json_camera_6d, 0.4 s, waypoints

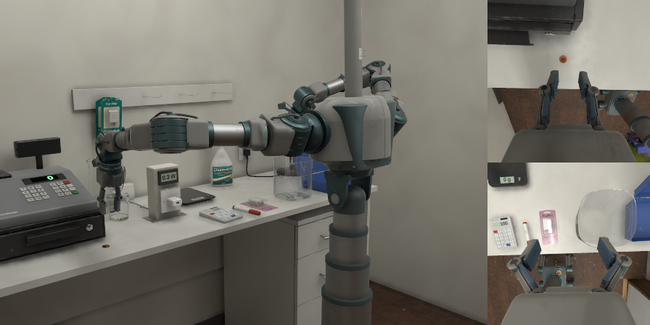R 165 -78 1998, -31 78 54, 77 -13 63, 96. L -422 142 1553, -12 93 35, 77 -14 62, 36. Base. Camera 561, -1 -98 -19
{"right": {"position": [0.165, -0.078, 1.998], "rotation": [-0.563, -0.609, 0.558, 0.766, -0.131, 0.629], "gripper": 0.096}, "left": {"position": [-0.422, 0.142, 1.553], "rotation": [-0.627, -0.344, 0.699, 0.770, -0.141, 0.622], "gripper": 0.036}, "base": [0.000, 0.000, 0.000]}

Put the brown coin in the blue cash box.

{"right": {"position": [0.165, -0.078, 1.998], "rotation": [-0.563, -0.609, 0.559, 0.766, -0.131, 0.629], "gripper": 0.096}, "left": {"position": [-0.449, 0.216, 1.578], "rotation": [-0.632, -0.347, 0.693, 0.765, -0.137, 0.629], "gripper": 0.036}, "base": [0.000, 0.000, 0.000]}
